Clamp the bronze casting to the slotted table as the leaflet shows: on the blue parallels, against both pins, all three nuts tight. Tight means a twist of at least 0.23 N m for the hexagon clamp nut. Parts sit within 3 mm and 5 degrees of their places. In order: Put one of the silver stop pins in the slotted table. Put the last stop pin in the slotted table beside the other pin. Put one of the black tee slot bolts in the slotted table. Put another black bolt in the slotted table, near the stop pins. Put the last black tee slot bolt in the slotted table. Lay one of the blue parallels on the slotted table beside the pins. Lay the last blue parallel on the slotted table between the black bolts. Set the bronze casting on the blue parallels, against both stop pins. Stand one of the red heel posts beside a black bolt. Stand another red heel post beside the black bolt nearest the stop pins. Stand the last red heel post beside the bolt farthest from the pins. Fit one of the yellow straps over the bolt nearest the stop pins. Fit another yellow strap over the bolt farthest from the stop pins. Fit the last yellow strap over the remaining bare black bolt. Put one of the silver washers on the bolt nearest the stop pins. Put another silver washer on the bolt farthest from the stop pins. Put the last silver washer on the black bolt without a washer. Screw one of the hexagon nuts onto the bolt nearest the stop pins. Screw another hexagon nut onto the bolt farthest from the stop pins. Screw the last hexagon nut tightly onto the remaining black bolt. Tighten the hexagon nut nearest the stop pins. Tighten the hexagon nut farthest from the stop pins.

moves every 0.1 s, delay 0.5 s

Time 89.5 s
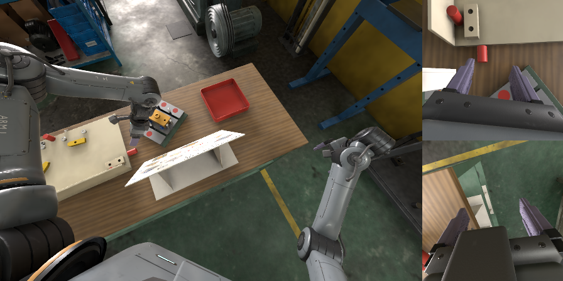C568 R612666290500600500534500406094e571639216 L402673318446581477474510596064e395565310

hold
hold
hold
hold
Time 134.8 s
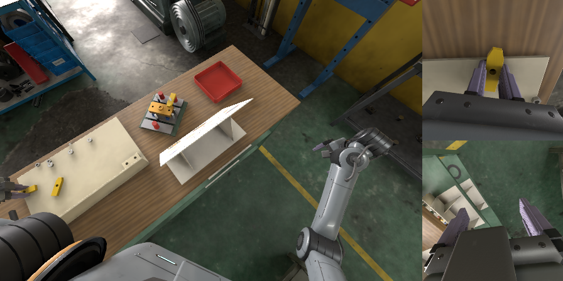C569 R618666289500600500535500406094e577639215 L288692259500600500454500589026e348585231

L537491534500495500500
L539491534500495500500
L539491535500494500500
L539491535500493499500e500505504
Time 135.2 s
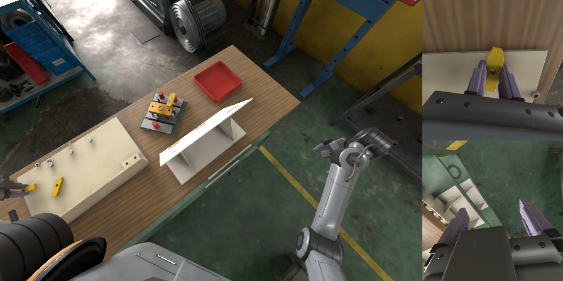C569 R618666289500600500535500406094e577639215 L290689260500600500454500589026e347583229

L539491536500493499500e501506507
L539491536500493500500e501505511
L539491536500493500500e499496519
L539491536500493499500e499490523
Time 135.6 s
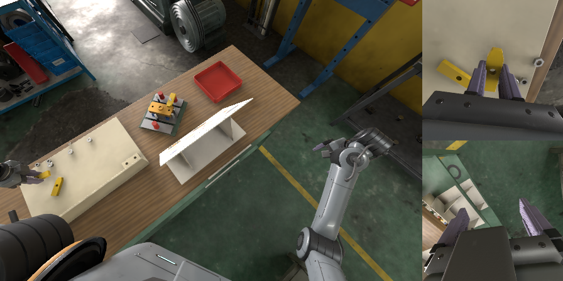C569 R618666289500600500535500406094e577639215 L305685273500600500448500586026e347581224

L539491535500492499500e499485529
L540491535500492500500e501485530
L540492535500492500500e503487532
L540491536500492499500e505487535
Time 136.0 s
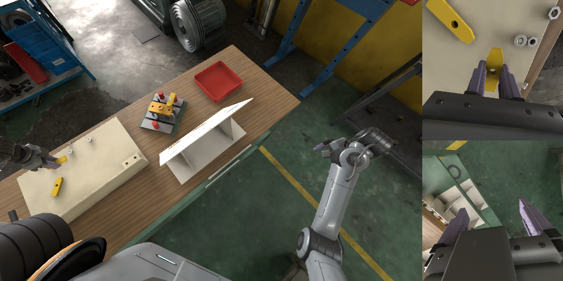C569 R618666289500600500535500406094e577638215 L325680291499600500438500578026e347582227

L539491535500492499500e507488537
L539491535500492500500e510491536
L540491535500492500500
L539490536500492500500
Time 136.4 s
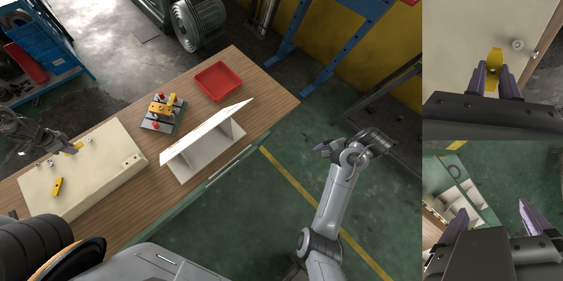C569 R618666289500600500535500406094e577639215 L342677306499600500429500570026e347577239

L539491536500491500500
L539491535501492500500
L539491535501492500500
L539491535500492499500
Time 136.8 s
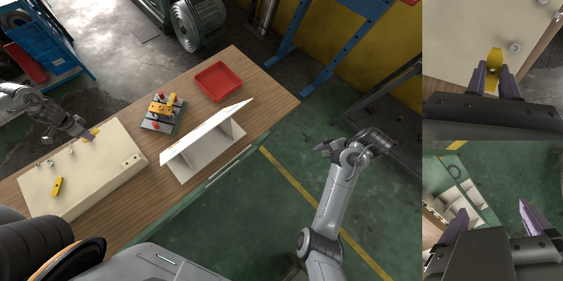C569 R618666289500600500535500406094e577639215 L360673322500600500421500561026e350572255

L539491536500493499500
L540490536500493500500e532493536
L540491535500493500500e535492535
L539491535501493500500
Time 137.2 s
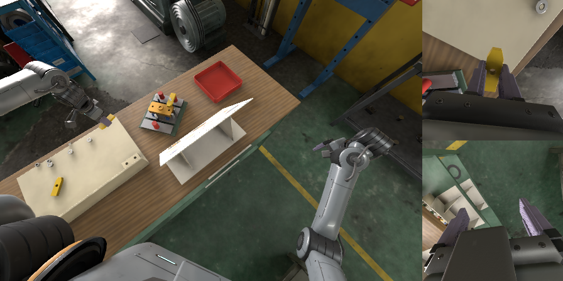C569 R618666289500600500535500406094e577639215 L377669338500600500414500550026e358568272

L539491535501494500500
L538491535500494500500
L538491535500495500500
L536492532500496500500
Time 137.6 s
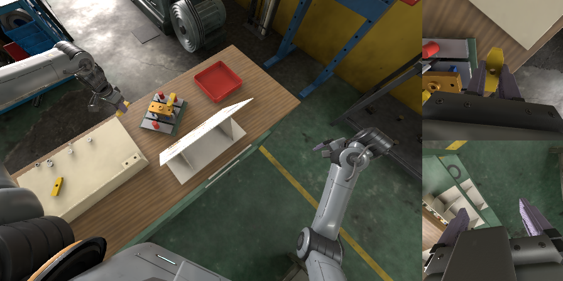C569 R618666289500600500535500406094e577639215 L395666353500600500408500540026e371566289

L528493524500497500500
L517496515501498500500
L507498507
hold
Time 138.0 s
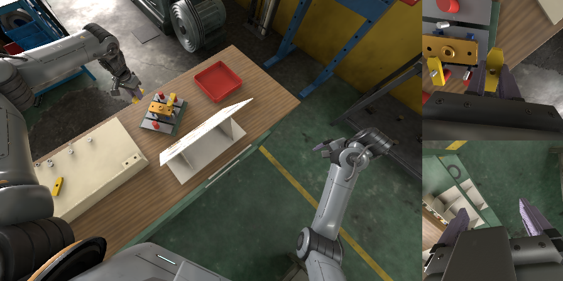C569 R618666289500600500535500406094e577639215 L410663367500600500405500532026e389565302

L500499501
hold
hold
L503505499499499501500
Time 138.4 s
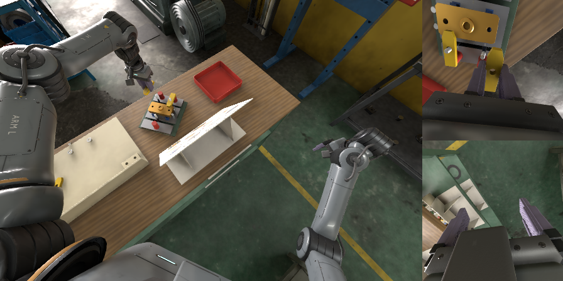C569 R618666289500600500535500406094e577639215 L423660378500600500404500527026e406567309

L508512498
L512518496
L513520496
L508517498
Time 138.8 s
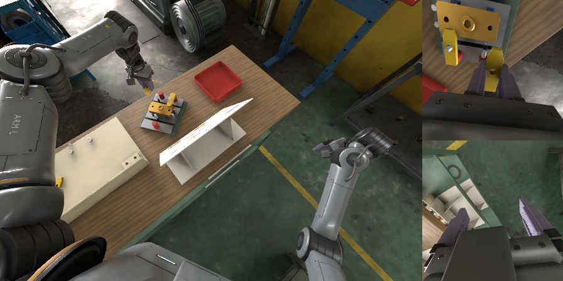C569 R618666289500600500535500406094e577639215 L423660379501600501404500527026e407567310

L503512500
L500508501
L500507501
L500510500
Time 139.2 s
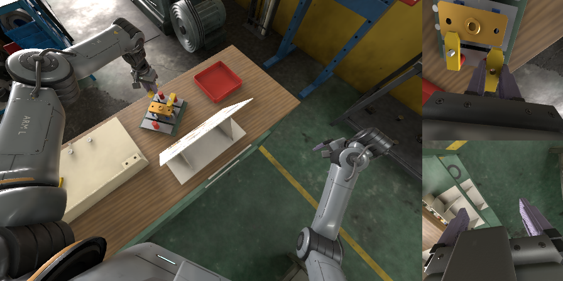C569 R618666289500600500535500406094e577639215 L427666377500600500403500526026e410570310

L500513500
L500512500
L500508500
L499504500e500499500
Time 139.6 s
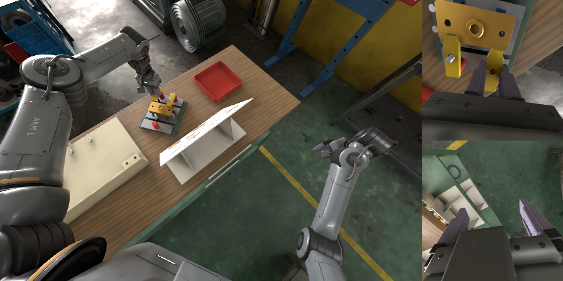C569 R618666289500600500535500406094e577639215 L429671377500600500403500526026e412574311

hold
hold
hold
L501500500500499500512
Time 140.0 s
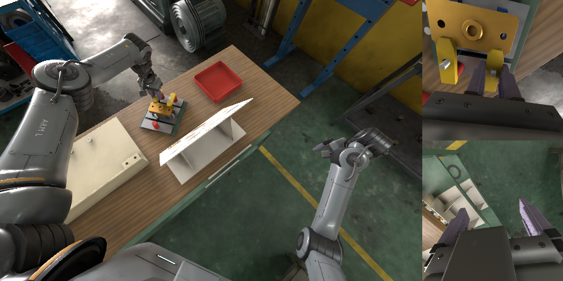C569 R618666289500600500535500406094e577639215 L429677377500600500403500526026e414577311

hold
L500500500
hold
hold
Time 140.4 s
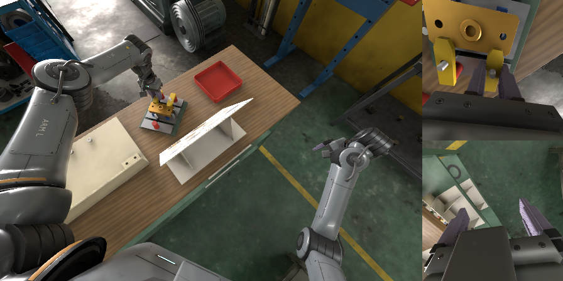C569 R618666289500600500535500406094e577639215 L428677377500600500403500526026e414577311

hold
L500499500
L500492500
L498484498
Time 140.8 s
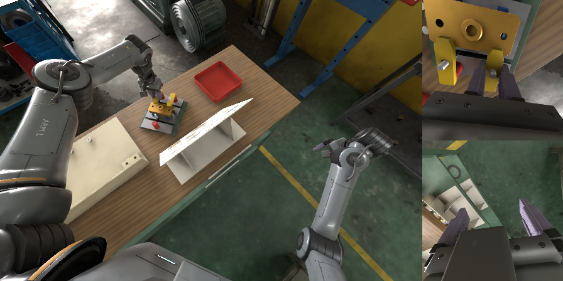C569 R618666289500600500535500406094e577639215 L429677377500600500403500525028e414577311

L492479492
L484479483
L474488473500499500500
L467499465500498500500
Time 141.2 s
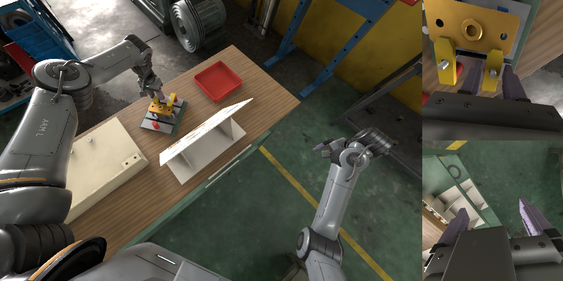C569 R618666289500600500535500406094e577639215 L429677377500600500403500525038e414577311

L464504461500498499500e448493473
L463505461500498499500
L463505462499497500500
L463505461499497500500
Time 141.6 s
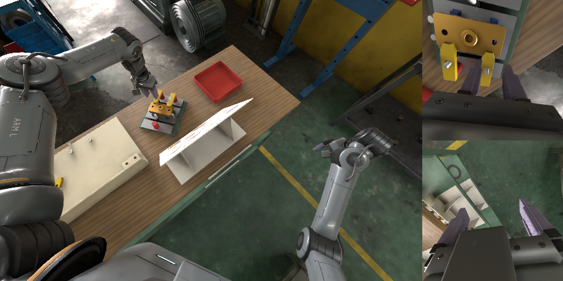C569 R618666289500600500535500406094e577639215 L424668372500600500403500525038e404570308

L463504461500498500500
L463504460500498500500
L463505460499497500500
L463505461499497500500
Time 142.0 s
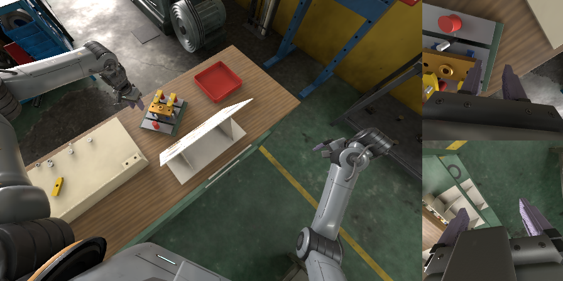C569 R618666289500600500535500406094e577639215 L410670357500600501403500522038e381568297

L463505461500497500500
L463505461500497500500
L462505461500497500500e482506453
L463505461500497500500
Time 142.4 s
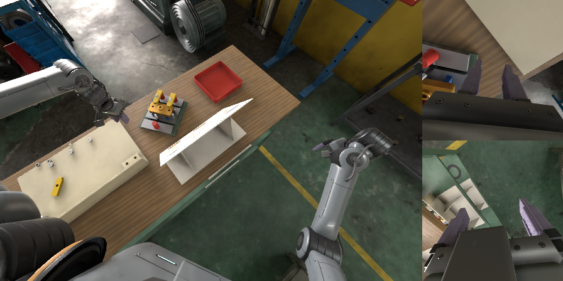C569 R618666289500600500535500406094e577639215 L391672337500600500402500518038e364569280

L464505461500497500500
L463504460499497500500
L462504461e494502458
L462505461500498500500
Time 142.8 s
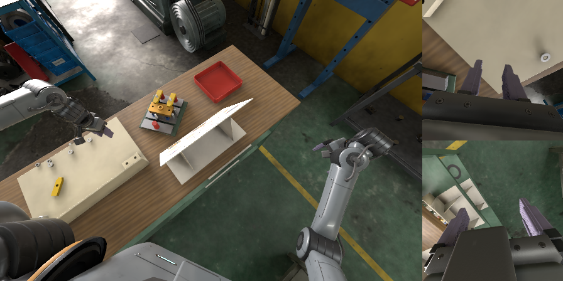C569 R618666289500600500535500406094e577639215 L374674320500600500401500513038e353570262

L463506461500497500500
L463505461500497500500
L463504461500498500500e502497465
L463504461500498500500e503499468
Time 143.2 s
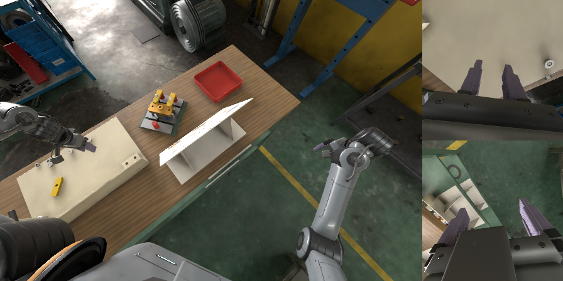C569 R618666289500600500535500406094e577639215 L358675302500600500400500509038e347571241

L464505461500498500500
L466504464500498500500
L474503473
L484502483500499501500
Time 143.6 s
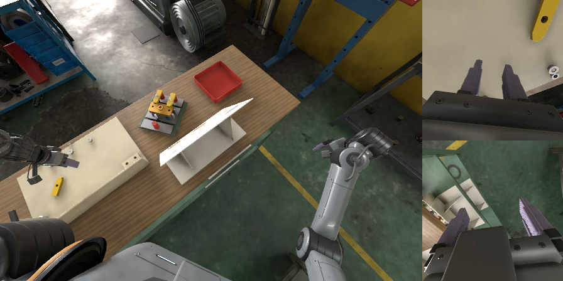C569 R618666289500600500535500406094e577639215 L341678285500600500400500505038e346570224

L492501492
hold
hold
hold
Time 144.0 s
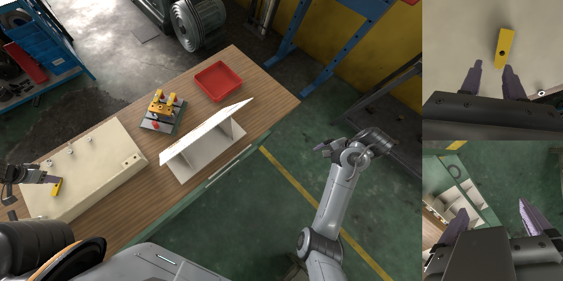C569 R622668291500600500535500407094e582641217 L330681270501600500400501502038e352571214

L501507500
L501515500
L501520501
L501522500e499514507
L500518500
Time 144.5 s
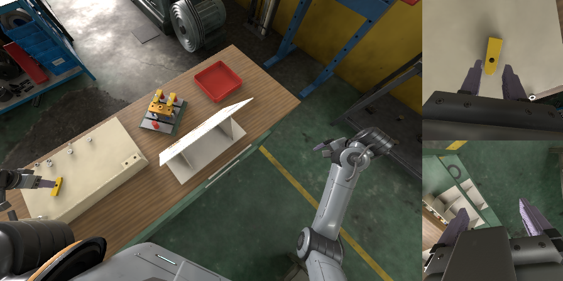C569 R622668291500600500535500407094e582641217 L327682267500600500400500502038e352570212

L500512500
hold
hold
hold
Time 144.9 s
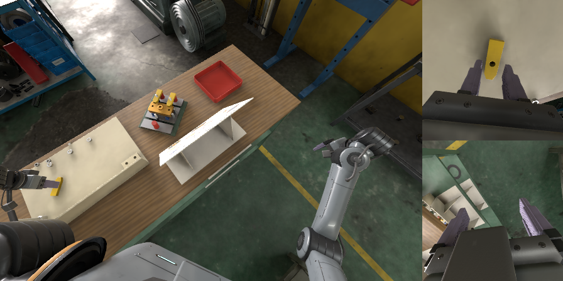C569 R622668291500600500535500407094e582641217 L327688267500600500400500502038e352572214

L500500500500500500462
hold
hold
hold
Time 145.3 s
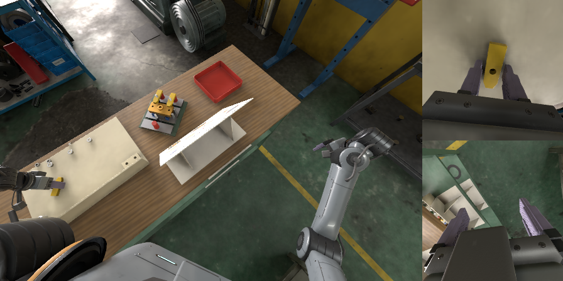C569 R618666289500600500535500406094e577639215 L323691266500600500400500502038e347574214

hold
hold
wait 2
L500496500
L501488500
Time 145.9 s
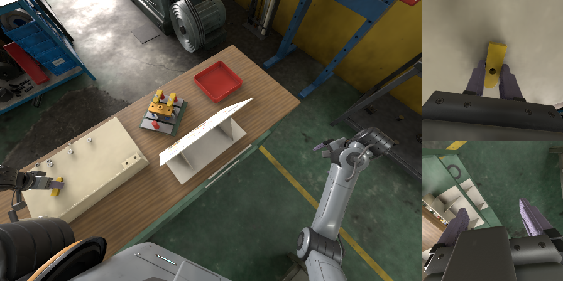C569 R618666289500600500535500406094e577639215 L323691266500600500400500502026e347574214

L507482505
L517481515
L529483525500501499500
L537487531500503499500
L540489534500503500500e498504517
L541490535500503500500e498506521
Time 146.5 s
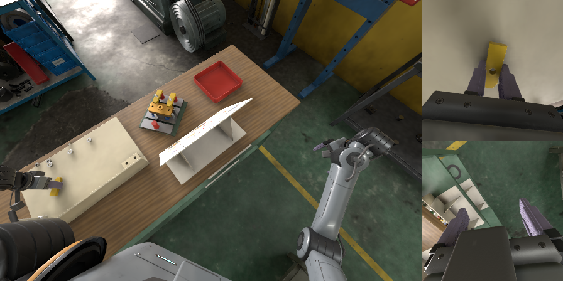C569 R618666289500600500535500406094e577639215 L323689266500600500400500502026e347573213

L542490535500503500500e498504526
L542489534500503500500
L542489535500503500500
L541489535500503500500
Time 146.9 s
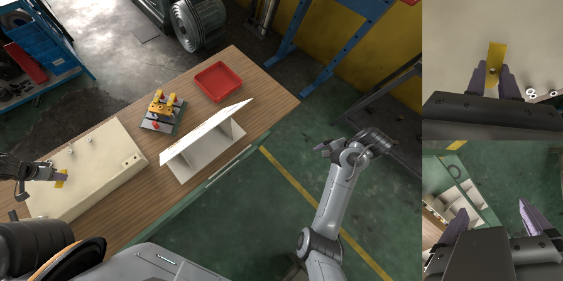C569 R618666289500600500535500406094e577639215 L335682275500600500400500504026e347570216

L541489534500504499500e504501541
L542490534500504499500e506501541
L542489535500503500500e509499544
L542489535500503500500
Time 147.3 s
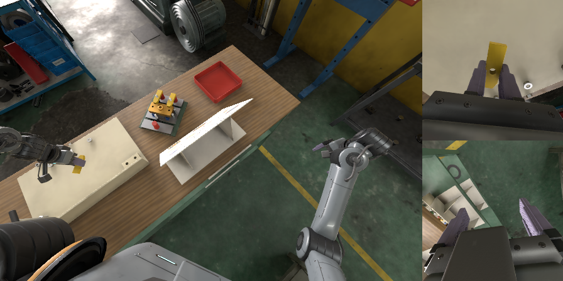C569 R618667289500600500535500406094e577639215 L351678289500600500400500508026e346572227

L541489535500504500500
L541489535500504500500
L542489534500503499500
L542490534500503499500
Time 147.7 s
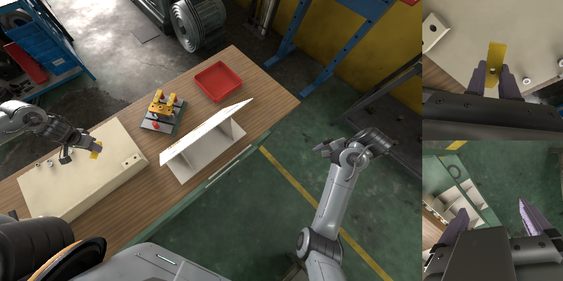C569 R618666289500600500535500406094e577639215 L372673306500600500401500514026e348572244

L541490534500503500500
Re500500501 L541489534500503500500e532491541
L541489534500503500500
L540489534501503500500
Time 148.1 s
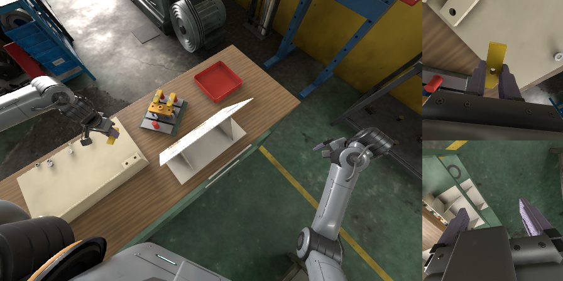C569 R618666289500600500535500406094e577639215 L388669319500600500402500518026e354569265

L534491528
L524493520500501500500
L513496511
L505498504
